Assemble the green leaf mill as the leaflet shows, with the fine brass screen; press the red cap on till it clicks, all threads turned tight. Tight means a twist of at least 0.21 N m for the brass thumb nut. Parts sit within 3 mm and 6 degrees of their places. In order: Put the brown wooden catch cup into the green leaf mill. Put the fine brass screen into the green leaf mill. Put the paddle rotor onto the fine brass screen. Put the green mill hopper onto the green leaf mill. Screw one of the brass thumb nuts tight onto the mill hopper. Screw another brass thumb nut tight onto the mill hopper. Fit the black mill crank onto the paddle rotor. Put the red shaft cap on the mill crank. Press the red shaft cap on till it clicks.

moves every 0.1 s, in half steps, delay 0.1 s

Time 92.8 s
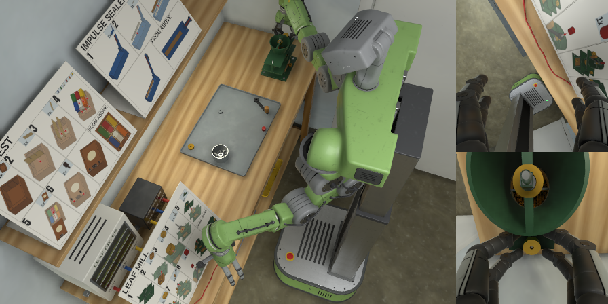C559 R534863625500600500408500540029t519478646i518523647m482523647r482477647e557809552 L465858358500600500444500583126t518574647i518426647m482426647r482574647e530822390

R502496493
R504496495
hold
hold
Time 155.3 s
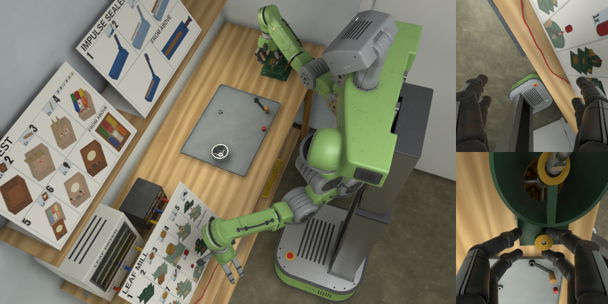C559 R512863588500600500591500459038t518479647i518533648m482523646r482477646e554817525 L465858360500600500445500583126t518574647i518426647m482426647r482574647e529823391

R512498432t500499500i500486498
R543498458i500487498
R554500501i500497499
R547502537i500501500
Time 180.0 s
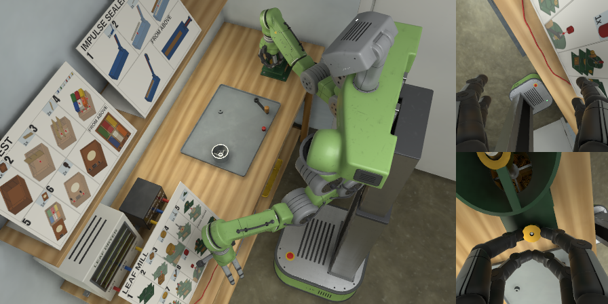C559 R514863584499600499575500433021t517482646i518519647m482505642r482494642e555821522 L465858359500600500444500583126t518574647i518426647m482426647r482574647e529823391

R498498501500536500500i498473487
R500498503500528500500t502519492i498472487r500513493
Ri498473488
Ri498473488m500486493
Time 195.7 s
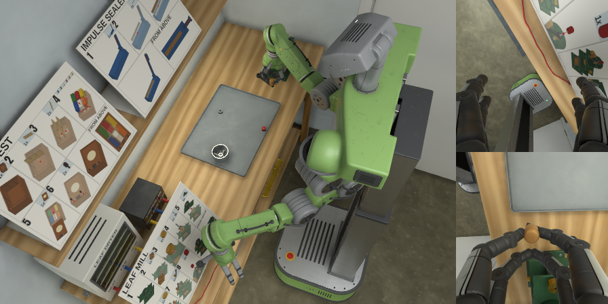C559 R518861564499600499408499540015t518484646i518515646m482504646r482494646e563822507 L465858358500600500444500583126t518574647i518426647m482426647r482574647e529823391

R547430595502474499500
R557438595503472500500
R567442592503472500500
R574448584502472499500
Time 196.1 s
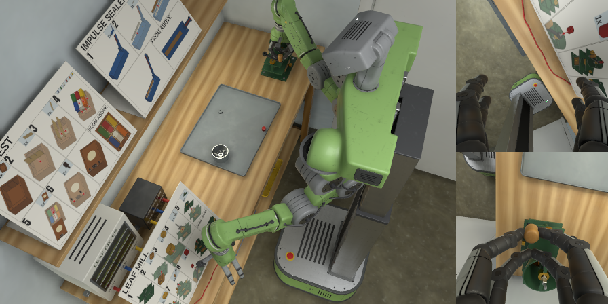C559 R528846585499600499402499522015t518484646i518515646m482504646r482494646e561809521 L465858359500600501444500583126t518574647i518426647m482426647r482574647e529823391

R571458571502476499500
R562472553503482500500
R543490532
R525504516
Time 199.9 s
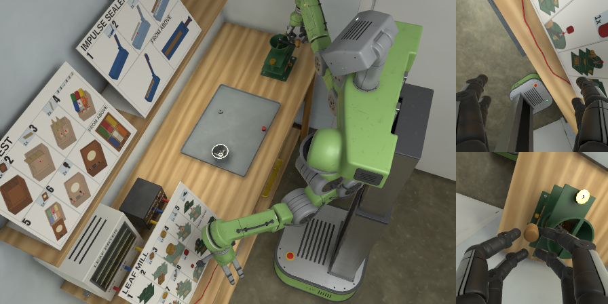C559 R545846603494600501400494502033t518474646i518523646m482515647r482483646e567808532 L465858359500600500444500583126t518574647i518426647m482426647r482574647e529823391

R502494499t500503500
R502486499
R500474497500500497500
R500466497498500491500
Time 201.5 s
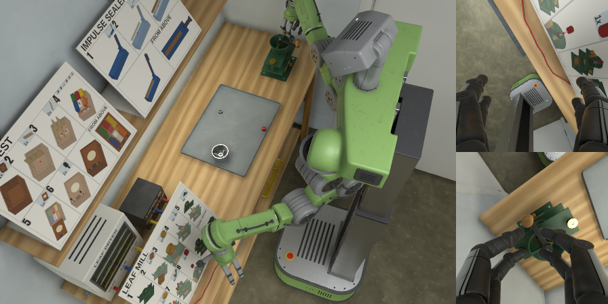C559 R539837603499600499423499437021t518482646i518519646m482517647r482483647e563799534 L465858359500600500444500583126t518574647i518426647m482426647r482574647e529823391

R483522498501440502500t500504500m500495500r500505500
R489532499503458500500t500504500i500496500m500495500r500505500
R496538498502478499500t500504500i500496500m500495500r500505500
R500532497500494500500t500504500m500495500r500505500
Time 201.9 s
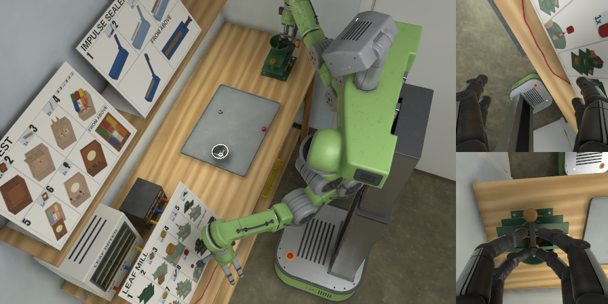C559 R536842603499600500459499409012t519487646i518515646m482511647r482489647e561801534 L465858359500600500444500583126t518574647i518426647m482426647r482574647e529823391

R500518497t500504500i500496500m500495500r500505500
Rt500504501i500496501m500495500r500505500
R503500498t500504501
Rt500504500i500495500
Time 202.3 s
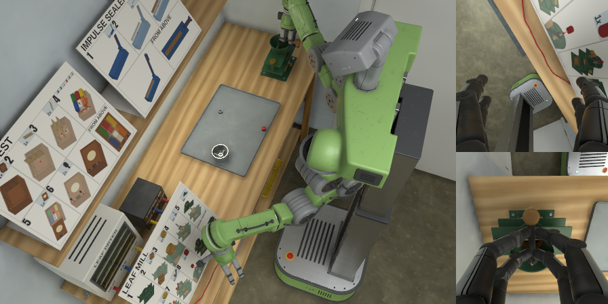C559 R535847603499600499461499408003t519492646i518511646m482507647r482493647e561804533 L465858359500600500444500583126t518574647i518426647m482426647r482574647e529823391

Ri500494500
R502504499t500504498i500494498m500492497r500508497
R502510499500502500500t500511494i500484492m500482491r500518491
R502512499t500506497i500493496m500490496r500509496
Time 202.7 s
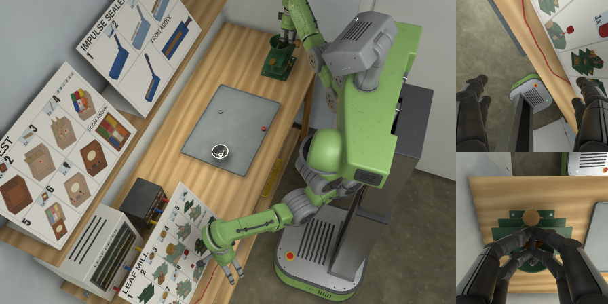C559 R535847603499600500461499408000t519495647i518508647m482506648r482494648e561804533 L465858359500600500444500583126t518574647i518426647m482426647r482574647e529823391

R500510497t500504499i500496498m500493497r500507497
R500512497t500503499i500496498m500494497r500506497
R499514498r500506497
Rm500495497r500506497
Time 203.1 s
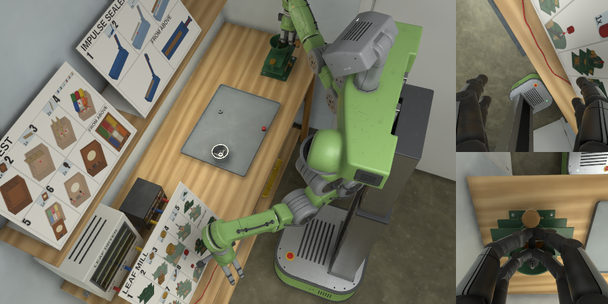C559 R535848603499600500461500408000t519495647i518508647m482505647r482494647e561806533 L465858358500600500444500583126t518574647i518426647m482426647r482574647e529823391

R498512501
R498508501r500505498
R499502498i500496498m500495498
R499496498
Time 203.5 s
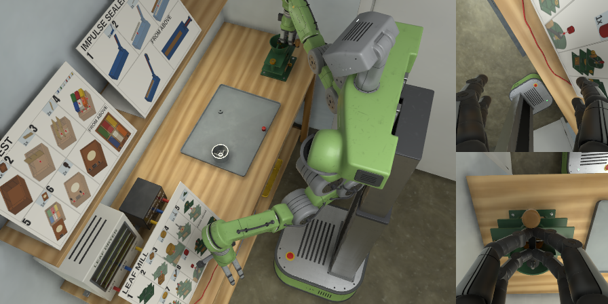C559 R535849603499600500460500408000t519495647i518508647m482506646r482494646e561806533 L465858358500600500444500583126t518574647i518426647m482426647r482574647e529823391

R502490499m500496498
R502490499t500502498r500504498
hold
hold
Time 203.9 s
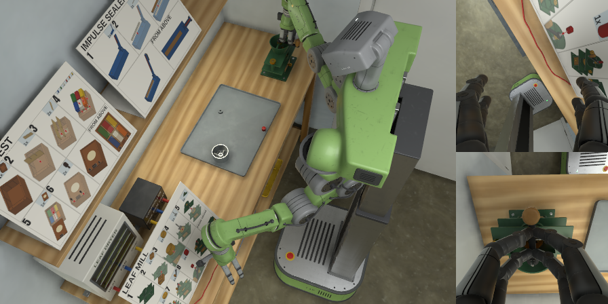C559 R535848603499600499461499408000t519496646i518508647m482506646r482494646e561805533 L465858359500600500444500583126t518574647i518426647m482426647r482574647e529823391

hold
R502480499
R502462499t500498500i500501499m500501499r500498499
R499458496t500489500i500509500m500511500r500489500
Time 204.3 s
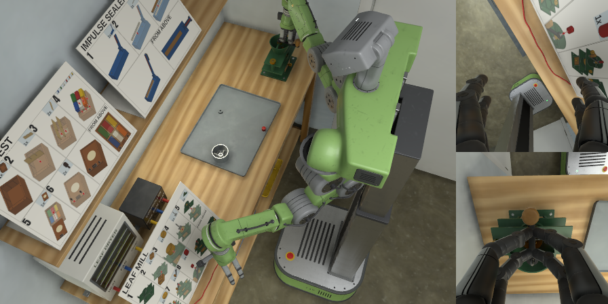C559 R535846603499600499460499408000t519495646i518508646m482506646r482494646e561803534 L465858359500600500444500583126t518574647i518426647m482426647r482574647e529823391

R496468488t500483501i500514501m500518501r500482501
R486488470i500513501m500516501e495504484
R474506451m500509501r500491501e494522469
R460520430m500503500
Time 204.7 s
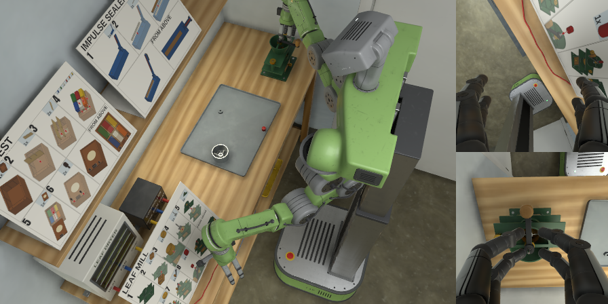C559 R533840600499600500460499408023t518480647i518519647m482520647r482479647e561800532 L465858359500600500444500583126t518574647i518426647m482426647r482574647e529823391

R450528414
R446536402m500499500r500501500
R446542400t500501500
R448546398
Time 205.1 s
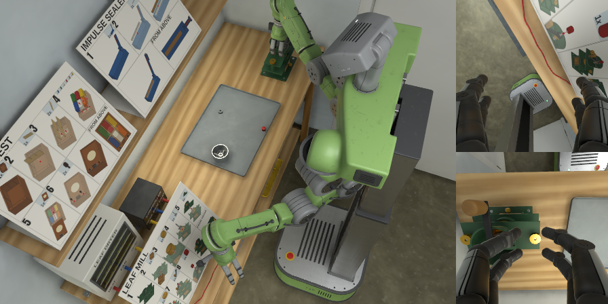C559 R523846583499600500460500408029t519478647i518522647m482523647r482477647e560808520 L465858359500600500444500583126t518574647i518426647m482426647r482574647e529823391

R450550397i500499500
R454550396m500499500r500501500
R457550394
R461548393
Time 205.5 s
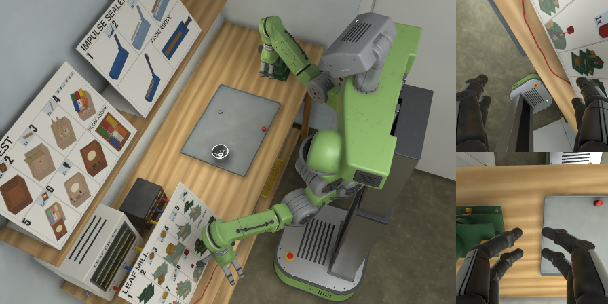C559 R512856562500600500460500408027t518479647i518522647m482522647r482478647e561819507 L465858358500600500444500583126t518574647i518426647m482426647r482574647e529823391

R465548390
R469548389
R475546390e524530463
R481542398
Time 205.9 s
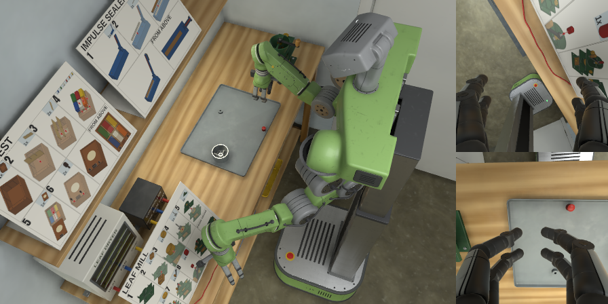C559 R504866538500600500460500408027t518479647i518521647m482521647r482478647e565828497 L465858358500600500444500583126t518574647i518426647m482426647r482574647e529823391

R486536411
R492528435
R497520457
R498510478
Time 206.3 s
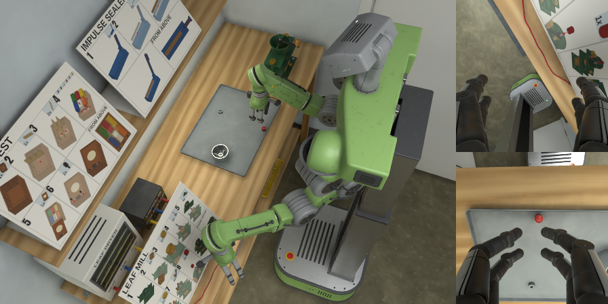C559 R500874519500600500461500408027t518479647i518521647m482521647r482478647e569833492 L465858358500600500444500583126t518574647i518426647m482426647r482574647e529823391

R499502493
hold
hold
hold
hold
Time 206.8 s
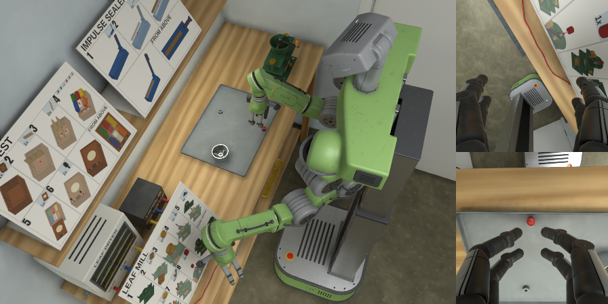C559 R500875516499600500460499408027t518479647i518521647m482521647r482478647e570834492 L465858358500600500444500583126t518574647i518426647m482426647r482574647e529823391

R503518500
R504538502
R502548503
R502548503
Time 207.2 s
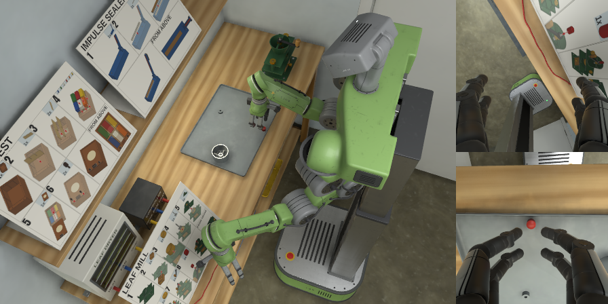C559 R500881517500600499461499408027t518479647i518521647m482521647r482478647e570837492 L465858358500600500444500583126t518574647i518426647m482426647r482574647e529823391

R503544500
R503534500
R502518499
R502504499
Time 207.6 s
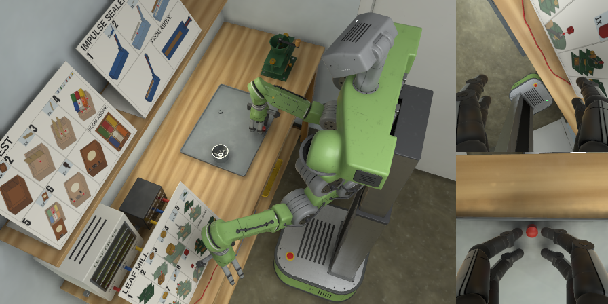C559 R500890517500600499461499408027t518479647i518521647m482521647r482478647e571841491 L465858358500600500444500583126t518574647i518426647m482426647r482574647e529823391

R503500500
hold
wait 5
Rt500506500i500494500m500495500r500506500
hold
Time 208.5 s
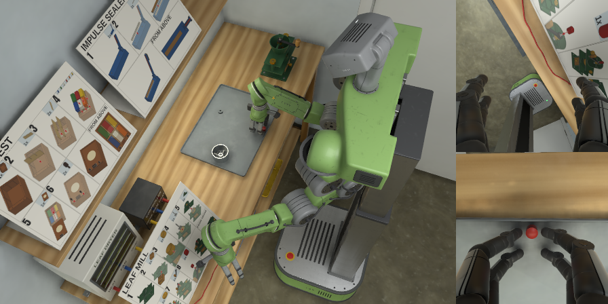C559 R500890517499600499460499408027t518479647i518521647m482521647r482478647e571842491 L465858358500600500444500583126t518574647i518426647m482426647r482574647e529823391

Rt500506500i500494500m500495500r500506500
Rt500506500i500494500m500495500r500506500
Rt500501500i500499500m500495500r500506500
Rm500495500r500506500
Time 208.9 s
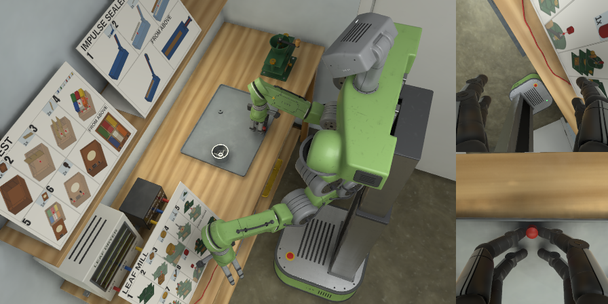C559 R500890517499600499460499408015t519485647i518516648m482515647r482486647e571842491 L465858358500600500444500583126t518574647i518426647m482426647r482574647e529823391

Rm500495500r500506500
Rm500495500r500506500
Rm500495500r500506499
Rm500495499
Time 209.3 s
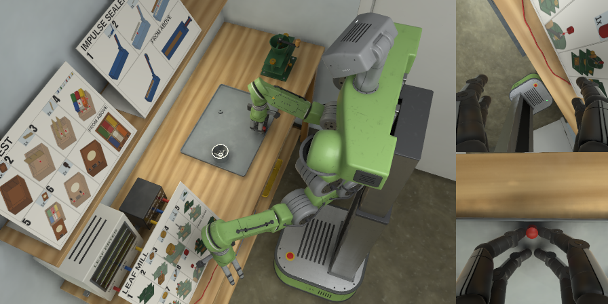C559 R500890517499600499460499408016t519484647i518517647m482510647r482493647e571842491 L465858358500600500444500583126t518574647i518426647m482426647r482574647e529823391

Rt500503499i500496499m500497499
Rt500508497i500489496m500492496r500509496
Rt500512495i500483493m500486493r500515492
Rt500513495i500482492m500484492r500516491
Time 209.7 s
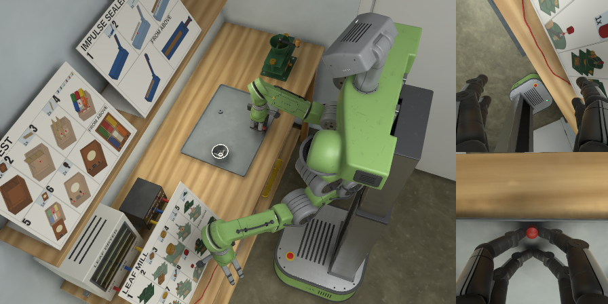C559 R500890517499600499460499408014t519486647i518515647m482507646r482495646e571842491 L465858358500600500444500583126t518574647i518426647m482426647r482574647e529823391

Rr500516492
hold
hold
R503482500
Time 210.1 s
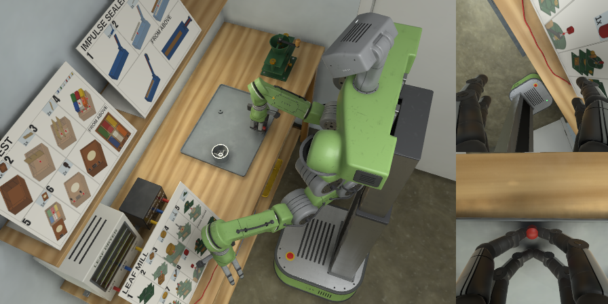C559 R500890517499600499460499408012t519487646i518515646m482507646r482496646e571842491 L465858358500600500444500583126t518574647i518426647m482426647r482574647e529823391

R504466505
R506462518
R512466534
R516462559
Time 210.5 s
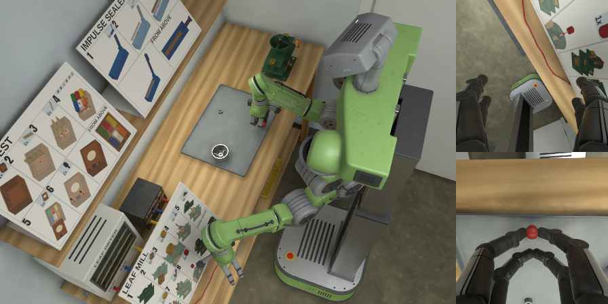C559 R501883520499600499461499408012t519487646i518515646m482507646r482496646e571839492 L465858358500600500444500583126t518574647i518426647m482426647r482574647e529823391

R520456581500498500500
R524450595
R525446603502498499500
R526444607
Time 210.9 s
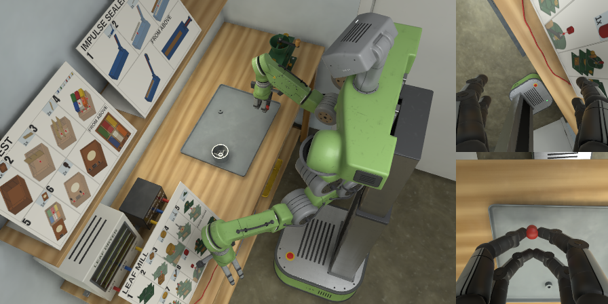C559 R505874537499600499461499408012t519487646i518515646m482507646r482496646e567834495 L465858358500600500444500583126t518574647i518426647m482426647r482574647e529823391

R527444606
R527442606
R527440606502498499500
R526440604
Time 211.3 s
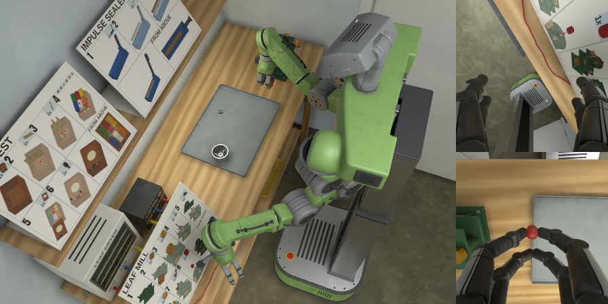C559 R510862560499600499462499408012t519487646i518515646m482507646r482496646e561824506 L465858358500600500444500583126t518574647i518426647m482426647r482574647e529823391

R525440603
R526440604503498500500
R526440604
R526448607
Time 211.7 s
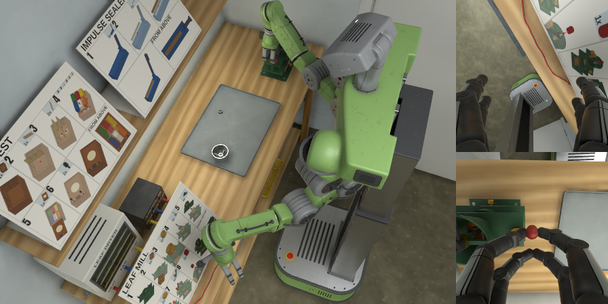C559 R516849583500600499463499407012t519487646i518515646m482507646r482496646e556812520 L465858358500600500444500583126t518574647i518426647m482426647r482574647e529823391

R524458605e488444575
R522470592e492452565
R518480575503498500500
R512496547
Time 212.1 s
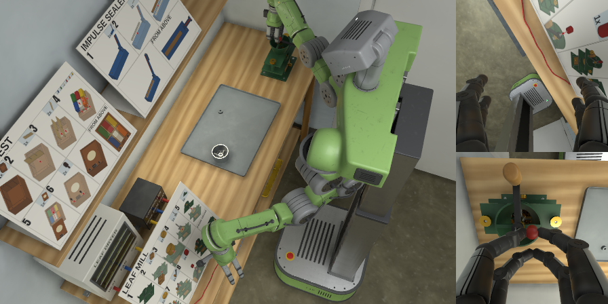C559 R521841604500600498464498407012t519487646i518515646m482507646r482496646e554800537 L465858359500600500444500583126t518574647i518426647m482426647r482574647e529823391

R506506523504500502500
hold
hold
R500498497
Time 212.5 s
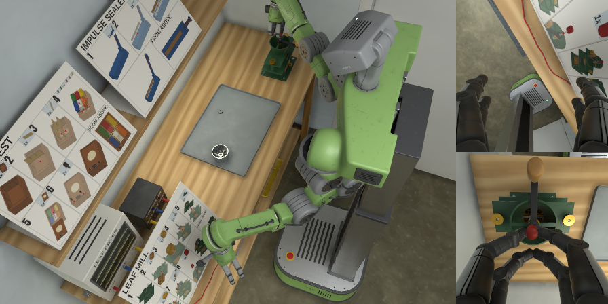C559 R522842609499600499464499407012t519487646i518515646m482507646r482496646e554799542 L465858359500600500444500583126t518574647i518426647m482426647r482574647e529823391

hold
hold
R498500497498500501500
R496500495
R499502496498500501500
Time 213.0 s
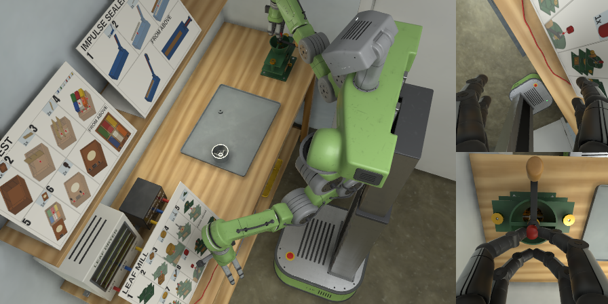C559 R522842609499600499464499407012t519487646i518515646m482507646r482496646e553800542 L465858359500600500444500583126t518574647i518426647m482426647r482574647e529823391

R502506496
R502508496
R500508497
R500510500
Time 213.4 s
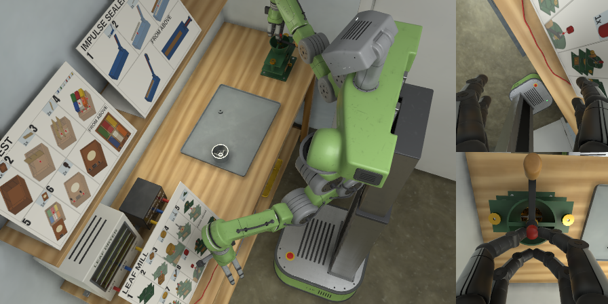C559 R522844609498600498464498407012t519487646i518515646m482507646r482496646e553801542 L465858359500600500444500583126t518574647i518426647m482426647r482574647e529823391

R500510500
hold
hold
hold
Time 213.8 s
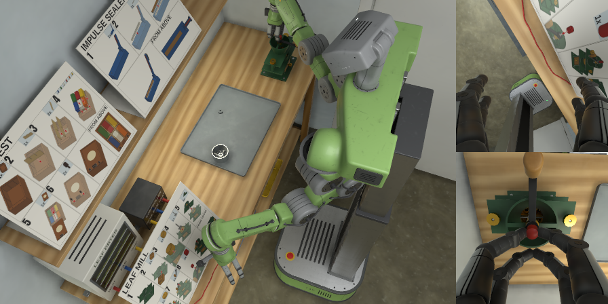C559 R521846609498600498464498407012t519487646i518515646m482507646r482496646e553802542 L465858359500600500444500583126t518574647i518426647m482426647r482574647e529823391

hold
hold
R501498494
hold
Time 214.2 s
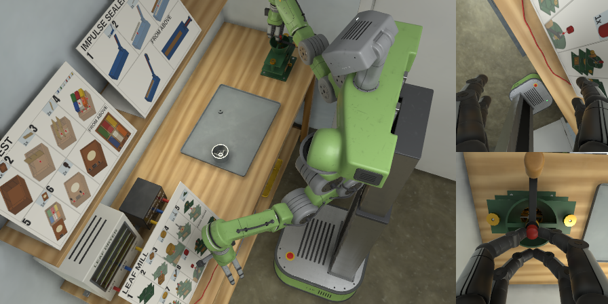C559 R521846609498600499464498407012t519487646i518515646m482507646r482496646e553802542 L465858359500600500444500583126t518574647i518426647m482426647r482574647e529823391

hold
hold
Rt500506497i500491497m500492496r500508496
Rt500499500i500499500m500499500r500501500
Ri500501500m500501500r500499500
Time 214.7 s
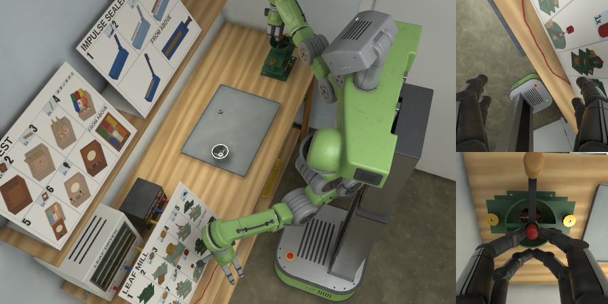C559 R521846609498600499464498407012t519486646i518515646m482507646r482496646e553802541 L465858359500600500444500583126t518574647i518426647m482426647r482574647e529823391

Rt500499500i500502500m500502500r500498500
Rt500499500i500502500
Rt500498500i500502500m500502500r500498500
Rt500494500i500506500m500509500r500489500
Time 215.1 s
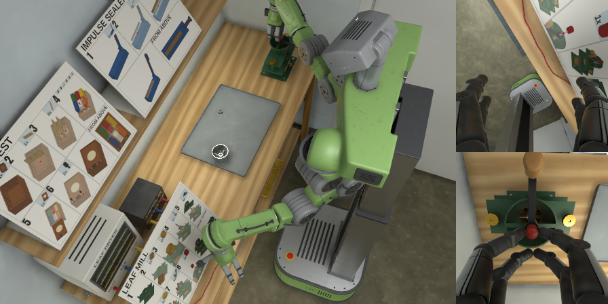C559 R521846609498600499464498407017t519484647i518517647m482509646r482494646e553802541 L465858359500600500444500583126t518574647i518426647m482426647r482574647e529823391

Rt500495500i500504500m500510500r500488500
Rt500498500i500502500
R502498499i500499500
R502492499r500497501
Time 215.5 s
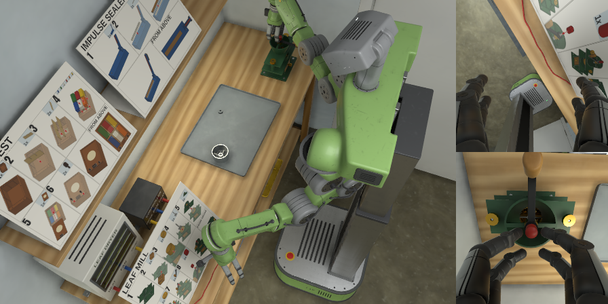C559 R521846609498600499464498407026t519479647i518521647m482518646r482483646e553802541 L465858359500600500444500583126t518574647i518426647m482426647r482574647e529823391

R500484497502500499500t500501500
R502476496r500499500
R502470496502500499500
R500474497
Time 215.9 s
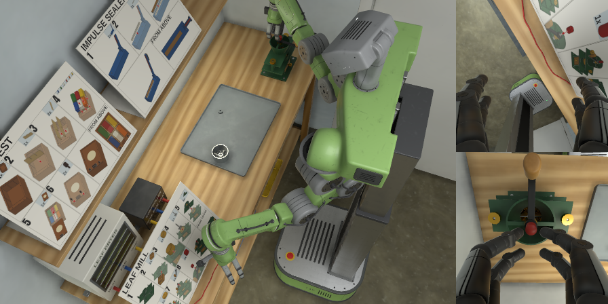C559 R521842608499600499464499407023t519481647i518520647m482519646r482481647e553800541 L465858359500600500444500583126t518574647i518426647m482426647r482574647e529823391

R500486497
hold
hold
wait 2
R503500498t500505500i500495500m500496500r500504500
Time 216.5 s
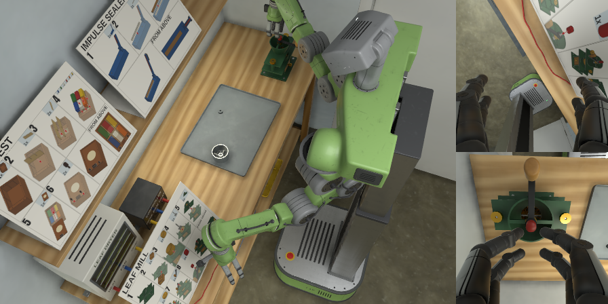C559 R521840608499600499464499407023t519481647i518520647m482519646r482481646e553798541 L465858359500600500444500583126t518574647i518426647m482426647r482574647e529823391

R506500498
R504500499t500506500i500495500r500504500
R502500499t500505500i500494500m500496500r500505500
R502502499t500505500i500495500m500496500
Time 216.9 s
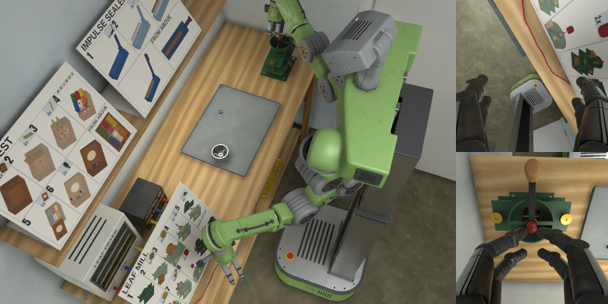C559 R522840608499600499464499407013t519486647i518515647m482516646r482485646e553799541 L465858359500600500444500583126t518574647i518426647m482426647r482574647e529823391

Rt500505500i500494500m500496500r500505500
R500502497t500505500i500494500m500496500r500505500
R500504497t500505500i500494500m500496500r500505500
R500506497t500504500i500495500m500496500r500505500
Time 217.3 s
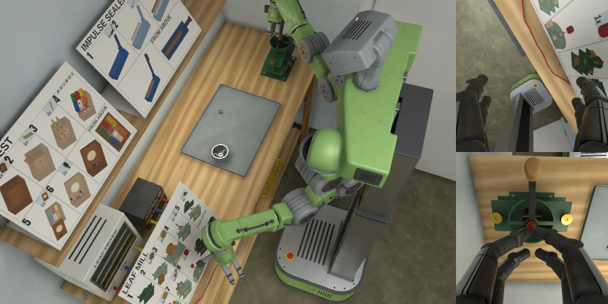C559 R521841608499600499464499407000t519493647i518508647m482511646r482490647e553799541 L465858359500600500444500583126t518574647i518426647m482426647r482574647e529823391

R502508499m500496500r500505500
R502510499i500498499m500496500r500504500
R500516497m500495500
R499518498t500506497i500491496m500495497r500506497
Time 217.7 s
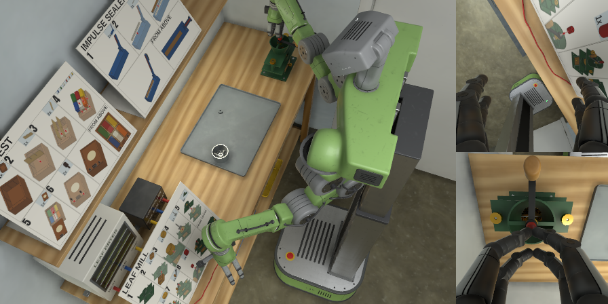C559 R521842609499600500464500407000t519494647i518508647m482508647r482494647e553800541 L465858358500600500444500583126t518574647i518426647m482426647r482574647e529823391

R500518500t500508496i500488495m500492496r500508495
R502518499m500493496
R502518499
Rt500508497r500507497
hold
R502516499t500507497i500489496m500494497
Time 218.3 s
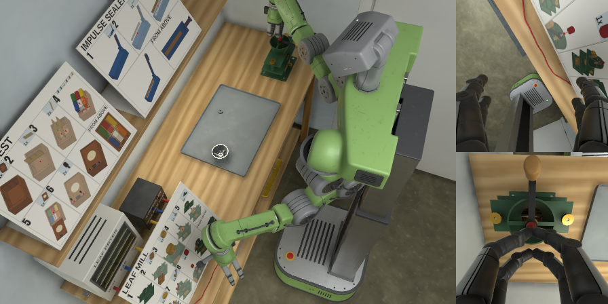C559 R521842609500600500464500407000t519494647i518508647m482507646r482495646e553800542 L465858358500600501444500583126t518574647i518426647m482426647r482574647e529823391

R502500499t500501499i500496498m500500499r500500499
R500482497t500488500i500510500m500512501r500487501
R495470491t500484500i500520500m500520501r500479501
R490470477t500480500i500520500m500519501r500480501
R473478453i500514500r500487500
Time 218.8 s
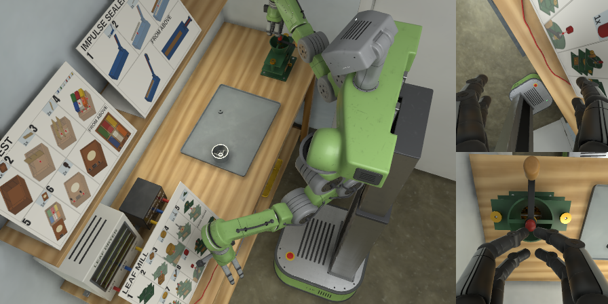C559 R521840608500600499464499407013t519485647i518514647m482515646r482485647e553798541 L465858359500600500444500583126t518574647i518426647m482426647r482574647e529823391

R458486431
R450500420
R447508420
R458510437
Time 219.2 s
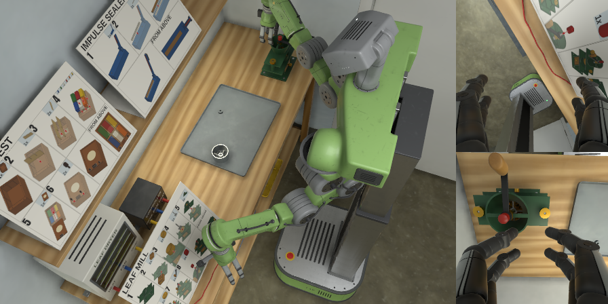C559 R512837596499600500464500407039t519472647i518528647m482527647r482473647e551799533 L465858358500600500444500583126t518574647i518426647m482426647r482574647e529823391

R474508457
R488504479
hold
R502498499
